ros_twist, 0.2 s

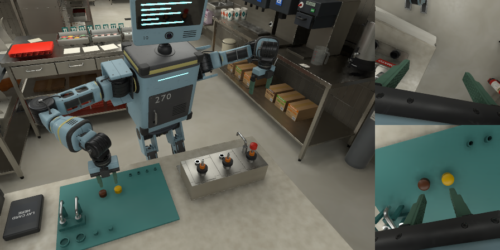R 346 -451 89, 0 0 -100, 22 98 0, 48. L 341 383 297, 0 0 -100, 0 100 0, 110. Base. Camera 1089 -547 906, -67 44 -60, 54 84 2

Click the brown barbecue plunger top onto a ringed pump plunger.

right_twist: {linear: {x: -0.055, y: -0.106, z: -0.060}, angular: {x: 0.00, y: 0.00, z: 0.00}}
right_gripper: {position: 0.048}
left_twist: {linear: {x: 0.000, y: 0.000, z: 0.000}, angular: {x: 0.00, y: 0.00, z: 0.00}}
left_gripper: {position: 0.110}
cmd_vel: {linear: {x: 0.000, y: 0.000}, angular: {z: 0.00}}
